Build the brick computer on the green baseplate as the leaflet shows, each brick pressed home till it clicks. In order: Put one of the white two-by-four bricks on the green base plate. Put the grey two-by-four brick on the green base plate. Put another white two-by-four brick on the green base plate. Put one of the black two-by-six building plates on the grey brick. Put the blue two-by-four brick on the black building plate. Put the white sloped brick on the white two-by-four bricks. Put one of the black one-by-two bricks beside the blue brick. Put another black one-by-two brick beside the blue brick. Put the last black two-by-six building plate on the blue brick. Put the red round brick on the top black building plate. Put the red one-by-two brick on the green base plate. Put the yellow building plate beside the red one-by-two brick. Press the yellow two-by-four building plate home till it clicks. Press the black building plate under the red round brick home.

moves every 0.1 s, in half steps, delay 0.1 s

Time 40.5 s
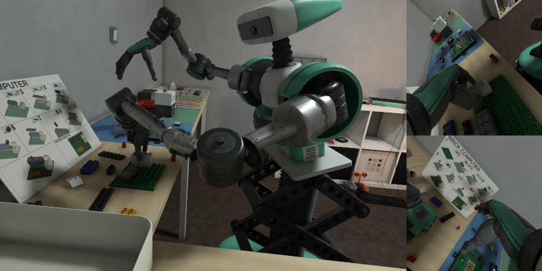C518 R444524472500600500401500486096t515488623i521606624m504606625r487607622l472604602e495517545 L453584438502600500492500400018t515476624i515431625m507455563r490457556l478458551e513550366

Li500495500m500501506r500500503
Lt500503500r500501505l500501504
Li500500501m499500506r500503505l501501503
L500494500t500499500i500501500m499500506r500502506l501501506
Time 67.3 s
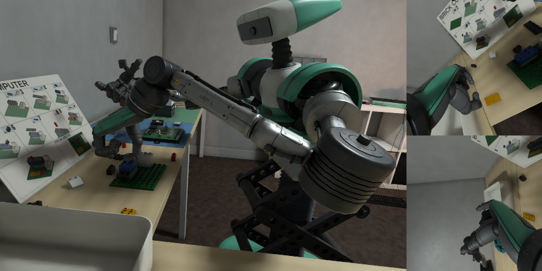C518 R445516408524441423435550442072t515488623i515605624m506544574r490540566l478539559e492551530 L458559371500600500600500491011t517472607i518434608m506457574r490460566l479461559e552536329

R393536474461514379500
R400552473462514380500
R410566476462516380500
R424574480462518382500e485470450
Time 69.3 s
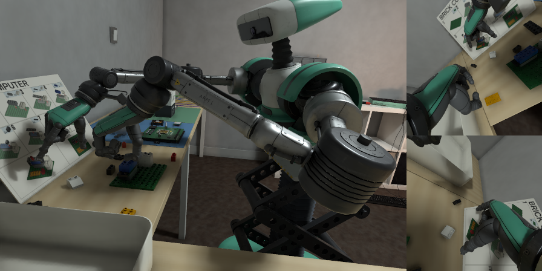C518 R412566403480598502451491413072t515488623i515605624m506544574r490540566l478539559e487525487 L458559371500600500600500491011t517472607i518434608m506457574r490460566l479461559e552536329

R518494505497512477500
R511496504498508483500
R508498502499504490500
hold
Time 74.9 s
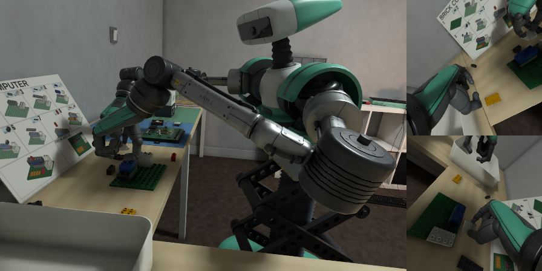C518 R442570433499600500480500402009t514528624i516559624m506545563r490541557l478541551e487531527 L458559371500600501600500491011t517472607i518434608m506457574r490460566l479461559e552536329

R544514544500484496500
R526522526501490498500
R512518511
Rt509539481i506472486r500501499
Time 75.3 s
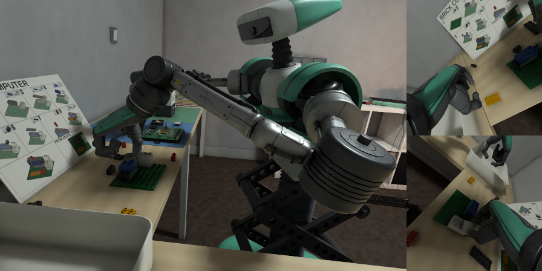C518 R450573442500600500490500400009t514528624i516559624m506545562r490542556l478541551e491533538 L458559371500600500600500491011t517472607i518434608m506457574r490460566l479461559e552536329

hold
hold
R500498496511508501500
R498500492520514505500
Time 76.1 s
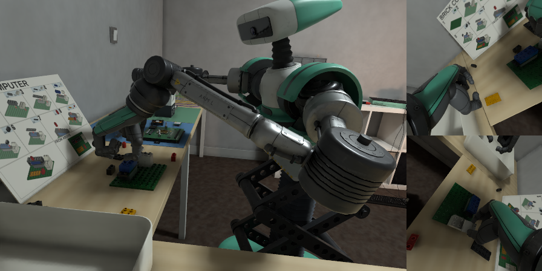C518 R450574440497598519477518404009t515528624i516559624m506545562r490543556l478541551e488528532 L458559371500600500600500491011t517472607i518434608m506457574r490460566l479461559e552536329

R499504493516510504500
hold
hold
R502498501499500502500i506473487
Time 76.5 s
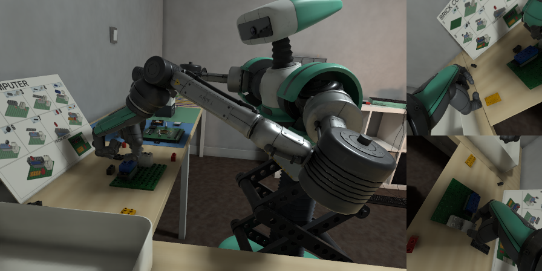C518 R449574439496596529470527408009t515528624i516559624m506545562r490543556l478541551e487525526 L458559371500600500600500491011t517472607i518434608m506457574r490460566l479461559e552536329

hold
hold
R501500498499496497500
R502502497499492497500
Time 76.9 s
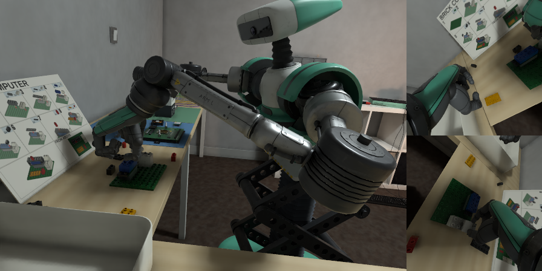C518 R449574439496596528470526408009t515528624i516559624m506545562r490543556l478541551e487525526 L458559371500600500600500491011t517472607i518434608m506457574r490460566l479461559e552536329

hold
R503502499
R503504499
R500504500
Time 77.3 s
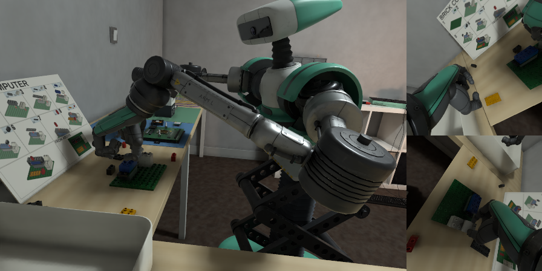C518 R450575439496596528474526407009t515528624i516559624m506545562r490543556l478541551e487526526 L458559371500600500600500491011t517472607i518434608m506457574r490460566l479461559e552536329

R500502500
hold
hold
R500508500
R500516500
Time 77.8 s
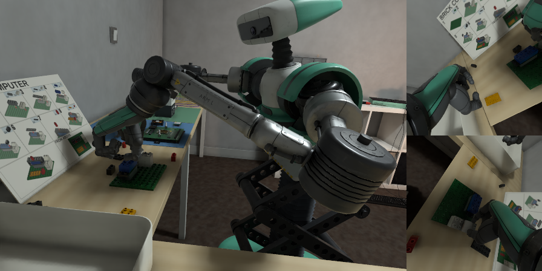C518 R450575439496596528474526407009t515528624i516559624m506545562r490543556l478541551e487526526 L458559371500600500600500491011t517472607i518434608m506457574r490460566l479461559e552536329

R502520501t508540480i505473487
R502524501
Rt508539481
Rt504537483i506469483
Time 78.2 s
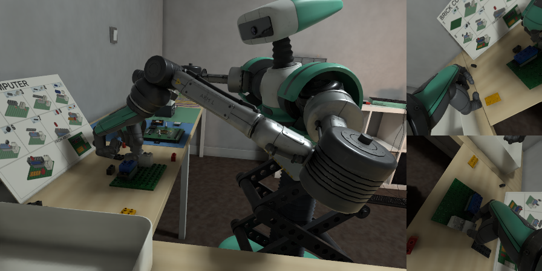C518 R450577438495596528473526407009t516528624i517559624m506545562r490543556l478541551e487527526 L458559371500600500600500491011t517472607i518434608m506457574r490460566l479461559e553536329

R502512501
R501504503
R501502503i506471484
hold
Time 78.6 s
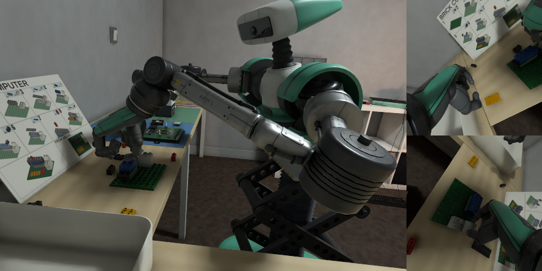C518 R450577438496596528473526407009t515527624i516558623m506545562r490543556l478541551e486527526 L458559371500600500600500491011t517472607i518434608m506457574r490460566l479461559e552536329

hold
hold
Rt503529490i504477490
R499500502t501511497i501492497
R499498502t500499500i500501500
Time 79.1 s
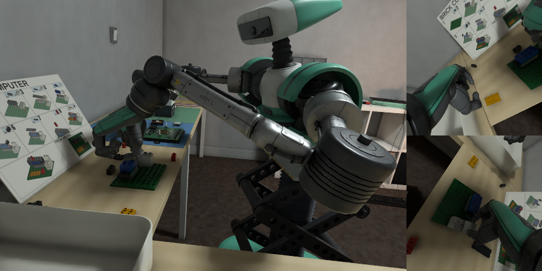C518 R450577438496596528473526407009t515527624i516558623m506545562r490543556l478541551e487527526 L458559371500600500600500491011t517472607i518434608m506457574r490460566l479461559e552536329

R500498500t500499500
R500496500t500498500i500502500
R500492500t500498500i500502500
R502488501t500494499i499507500m500500502r500499501l500499501
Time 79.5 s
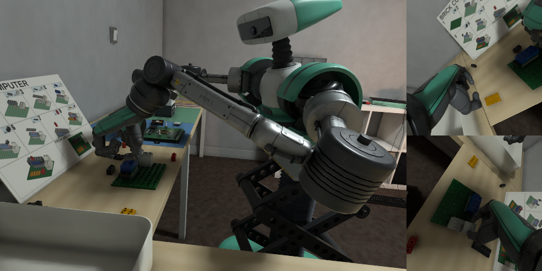C518 R450576439496596528474526407012t515525624i516560624m506545562r490543556l478541551e487527526 L458559371500600500600500491011t517472607i518434608m506457574r490460566l479461559e552536329

R502486501t500494500i499510501r500497503l500499504
R500490500t500497500m500498507r500498506l500499503
R500494500i499505501m500498508r500499504l501499506
Rt501501500i500503501m500499507r500500503
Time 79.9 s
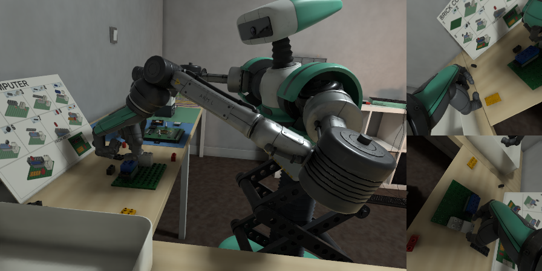C518 R450574439496596528473526407022t515520624i515569624m506544565r490540559l478540554e487526526 L458559371500600500600500491011t517472607i518434608m506457574r490460566l479461559e552536329

Rt500501500m500501505r500501504l501499504
Rt500498500i500504500m500500502r500500504l500500502
Rt500494500i500507500m500501502l500500501
Rr500500502
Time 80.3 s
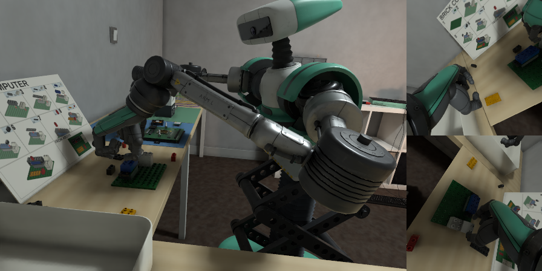C518 R450574439496596528474526407023t515520624i515573625m506543573r490540564l479539559e487526526 L458559371500600500600500491011t517472607i518434608m506457574r490460566l479461559e552536329

hold
Ri500502500
hold
R498498499
R487490490497496498500
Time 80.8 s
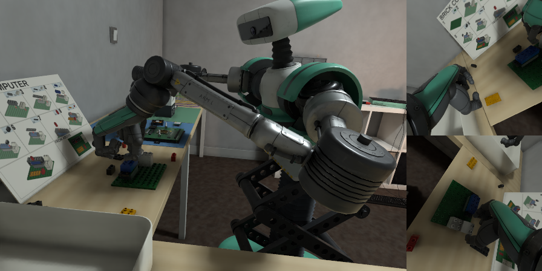C518 R450574439496596528474526407032t515515624i515579625m506544574r490540566l479539559e487526526 L458559371500600500600500491011t517472607i518434608m506457574r490460566l479461559e552536329

R472482480490492497500
R456486468481486496500
R446498462476480493500e494518467
R445516464472476493500
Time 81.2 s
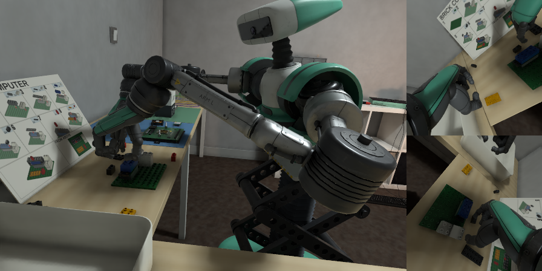C518 R443571433497598519482518403032t515514624i515580625m506544574r490540566l479539559e486527522 L458559371500600500600500491011t517472607i518434608m506457574r490460566l479461559e552536329

R450530467473478494500
R468542479480484495500
R486542492486490497500
R497526498493494501500
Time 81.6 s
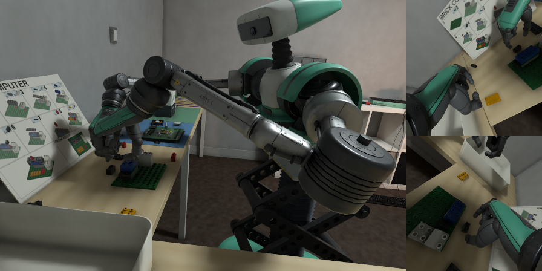C518 R434578427500600502496502400032t515514624i515580625m506544574r490540566l479539559e485534514 L458559371500600500600500491011t517472607i518434608m506457574r490460566l479461559e552536329

R500510500497498501500
hold
hold
R498504503t500503500i500497500
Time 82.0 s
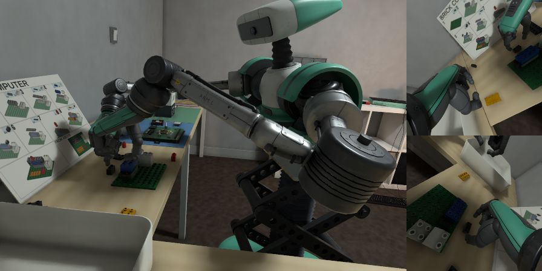C518 R434581426501600500498500400032t515514624i515580625m506544574r490540566l479539559e485537514 L458559371500600500600500491011t517472607i518434608m506457574r490460566l479461559e552536329

R497510505502502501500t500504500i500496500
R498518503t501517498i501484498m500500498r500500498l500500499
R499524502t500502500i500497500m500499500r499500500l500500501
R502524501t501512498i501488498m500500499r500500499l500500499
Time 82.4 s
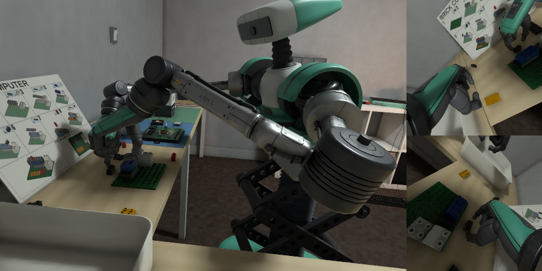C518 R433584427500600501497501400018t515524624i516570625m506544573r490540565l479539559e485538514 L458559371500600500600500491011t517472607i518434608m506457574r490460566l479461559e552536329

R502518501t499494501i499506501m500500501r500500501l500500501
R500510500
Ri499508501
hold
